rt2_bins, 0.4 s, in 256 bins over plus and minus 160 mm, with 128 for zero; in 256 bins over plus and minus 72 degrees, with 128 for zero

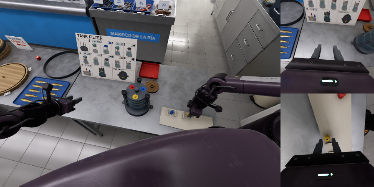R 289 -389 52, 0 0 -100, -77 64 0, 31. L 496 216 187, 63 -33 -70, -47 -88 0, 40. Base. Head -17 58. Camera 120 -20 713, 50 -15 -85, -29 -96 0

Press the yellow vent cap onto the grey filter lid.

0 128 128 125 128 128 128 184 128 128 128 128 128 128 162 128 128 128 128 128
